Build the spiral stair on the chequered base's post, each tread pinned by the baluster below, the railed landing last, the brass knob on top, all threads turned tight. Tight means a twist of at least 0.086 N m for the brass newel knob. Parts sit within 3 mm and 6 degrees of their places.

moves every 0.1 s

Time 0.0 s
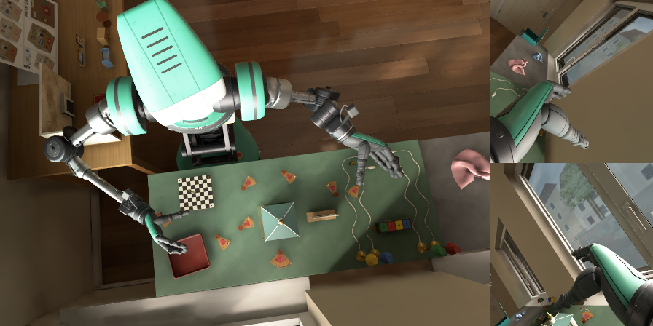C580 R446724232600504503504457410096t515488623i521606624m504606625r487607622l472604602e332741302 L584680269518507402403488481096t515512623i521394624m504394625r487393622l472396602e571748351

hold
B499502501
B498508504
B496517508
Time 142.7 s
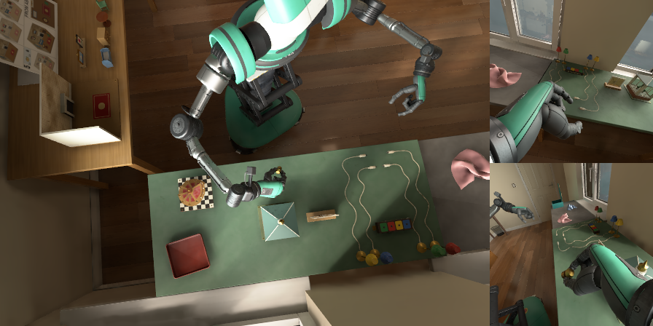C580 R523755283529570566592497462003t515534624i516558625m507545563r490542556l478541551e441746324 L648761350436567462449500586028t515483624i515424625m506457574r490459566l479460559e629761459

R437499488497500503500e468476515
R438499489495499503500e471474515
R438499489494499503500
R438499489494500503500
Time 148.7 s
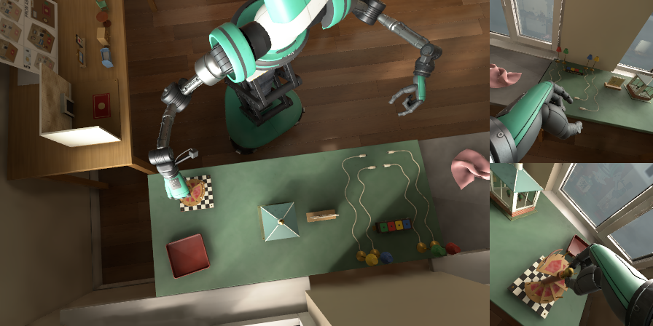C580 R438769268499600499532499405001t514535624i517557625m507545563r490543555l477542551e425764362 L648761350436567462449500586028t515483624i515424625m506457574r490459566l479460559e629761459

hold
Rt505515495i502486495
hold
R500498500
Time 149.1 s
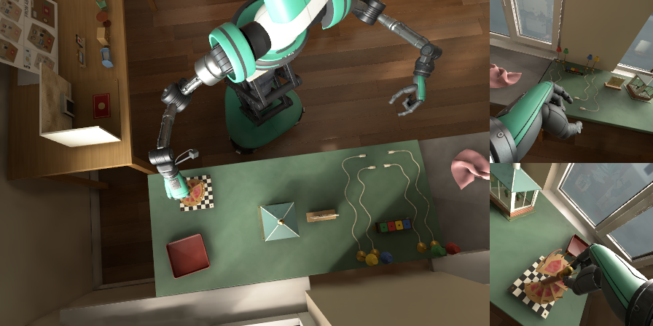C580 R438769268499600499532499405001t518535624i516557625m507545563r490543555l477542551e425764362 L648761350436567462449500586028t515483624i515424625m506457574r490459566l479460559e629761459

R500495500
R500493500t500514495
hold
Rt498512495i502488495
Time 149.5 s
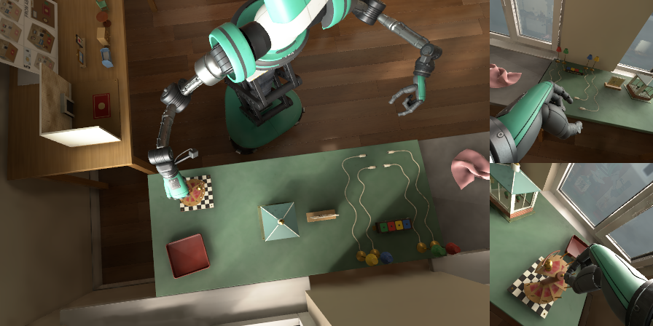C580 R438767267499600499532499405000t518541622i517552623m507545563r490543555l477542551e424763361 L648761350436567462449500586028t515483624i515424625m506457574r490459566l479460559e629761459

Rt497494502i499506502m500499505r500498505l501498504
Rt497498502i500502502m499498512r500497511l501497509
Ri500501502
Rt499502501i500497501
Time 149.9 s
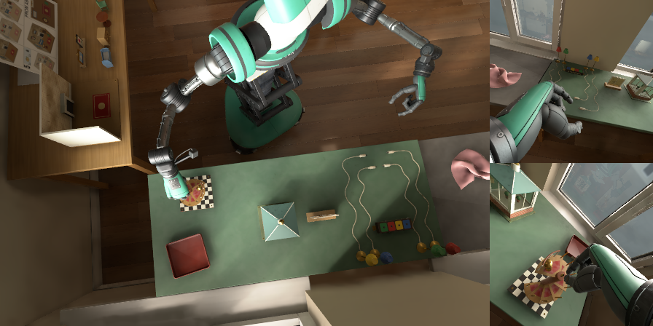C580 R438767267499600499532499405000t515539624i517554626m506543574r490540566l478539559e424763361 L648761350436567462449500586028t515483624i515424625m506457574r490459566l479460559e629761459

Rt499504501i500496500
R500499500t500503500
R500498500500496500500t501515494i503483493m500500498r500500498l501500498
R500496500500490500500t502517493i503482493m501500497r500500497
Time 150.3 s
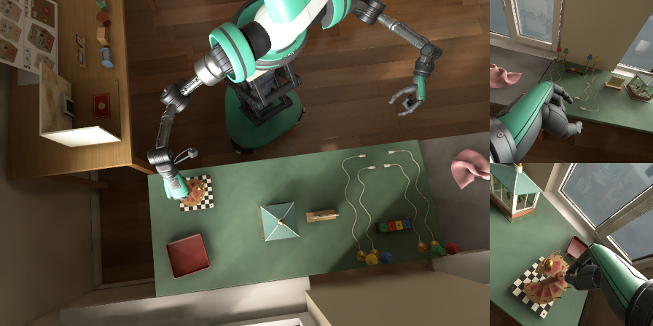C580 R438766268500600499535499406000t515540625i517549625m506543573r490540565l479539559e424763361 L648761350436567462449500586028t515483624i515424625m506457574r490459566l479460559e629761459

R500496500500482500500t501505499i501497499m501500497r500500497l501501497
R500498500500476500500t500503500i499502501m500500497r500500497l500500497
R499499500500472500500t500502500i498503501r500501499l500500499
R499499500500471500500t500503499m500500501r500500501l500500501
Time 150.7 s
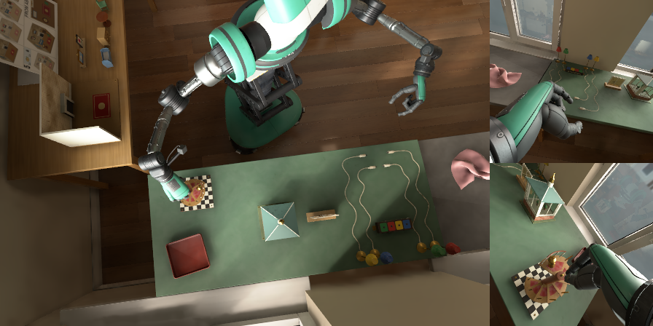C580 R438766268500600499565499424000t514540625i517552626m506543570r490540562l479540556e423760357 L648761350436567462449500586028t515483624i515424625m506457574r490459566l479460559e629761459

R500499500500471500500t501506498i501497499l500500502
R501500500500471500500t501506498m500500501l500500501
R500500500500473499500t501506498i501495498m500500499r500501499l500500499
R500500500500478500500m500500498r500501498
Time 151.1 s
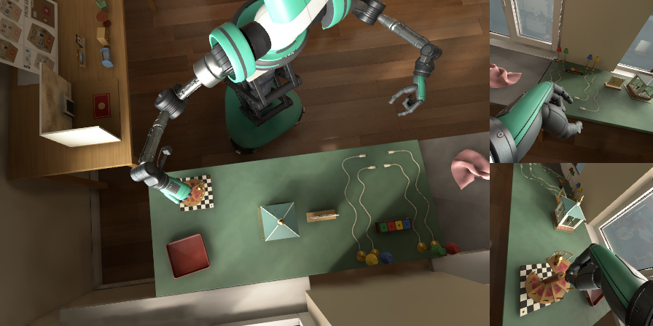C580 R438766267501600498589499454000t515542625i517552626m506543571r490541563l479540557e422754351 L648761350436567462449500586028t515483624i515424625m506457574r490459566l479460559e629761459

R500500500500485500500m500500498l500500498
R500499500500493500500m500501498r499500498
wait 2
Rt501504498
R501501499
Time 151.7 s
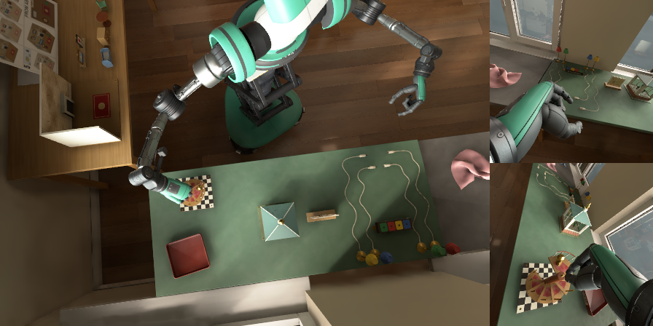C580 R438765267501600498593499463000t515542624i517552626m506544569r490541561l478540555e422752349 L648761350436567462449500586028t515483624i515424625m506457574r490459566l479460559e629761459

R502502499
R502503499i501496499
hold
Rt500504499
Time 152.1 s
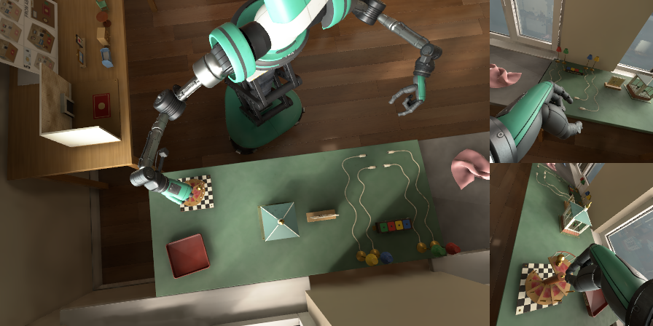C580 R439766267501600498593499463000t515541624i518552626m506544569r490541561l478540555e422752349 L648761350436567462449500586028t515483624i515424625m506457574r490459566l479460559e629761459

R500499500
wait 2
R501499500502505498500i500497499
R502499500503510496500t500499499i499501500m500499501r500500501
R503499501505515494500t500490500i498510501m500499504r500500502l501500502
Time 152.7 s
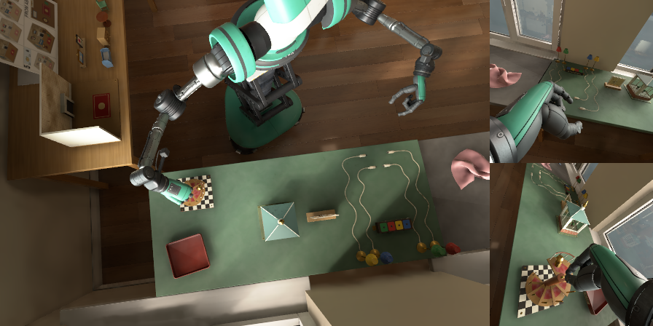C580 R439766267503600500590497457000t514541624i517553626m506544569r490541561l478540555e422753349 L648761350436567462449500586028t515483624i515424625m506457574r490459566l479460559e629761459

R503499501506518493500t500484500i498516500m500500505r501498503l501499504
R503498501506520492500r500499503
R503498501506521492500t500493500r500500502l500500502
R504498501506521492500m500500501
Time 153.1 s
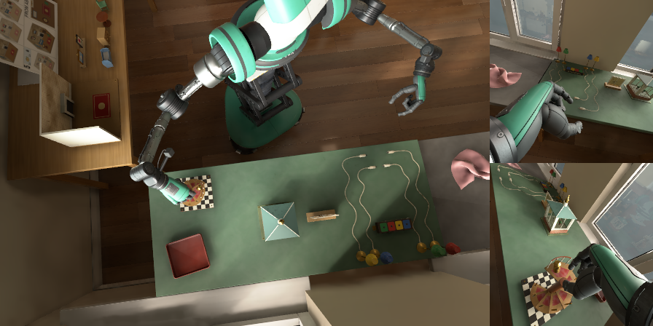C580 R441765268515599507575493434015t514526624i516568626m506544574r490540565l479539559e424757352 L648761350436567462449500586028t515483624i515424625m506457574r490459566l479460559e629761459

R504500501506521492500i499501500r500501501e502510511
R503502502506521491500
R503503502507521491500t500501500r500500501
R503504502507520492500
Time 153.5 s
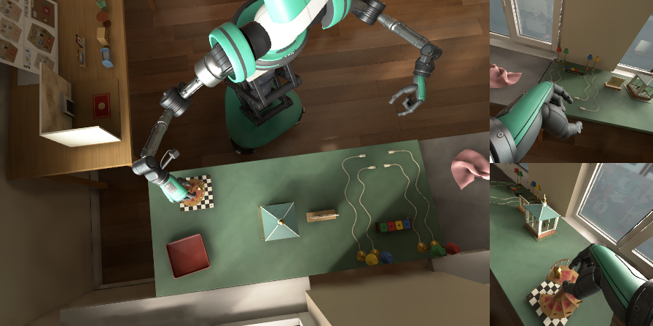C580 R443766268530595509551492414015t514526624i515569626m506544574r490540566l479539559e425762356 L648761350436567462449500586028t515483624i515424625m506457574r490459566l479460559e629761459

R504504502506520492500
R503504502505519493500
R503504502505518493500
R502503501505514494500
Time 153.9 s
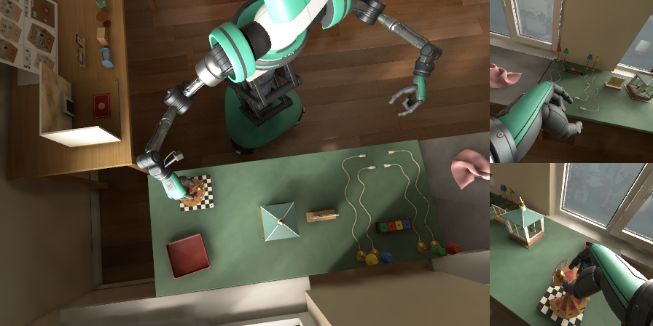C580 R445767269542591507525496403014t514527624i515569626m506544574r490540566l479539559e428767361 L648761350436567462449500586028t515483624i515424625m506457574r490459566l479460559e629761459

R502502501504511496500
R501501501502506498500
hold
R500500500
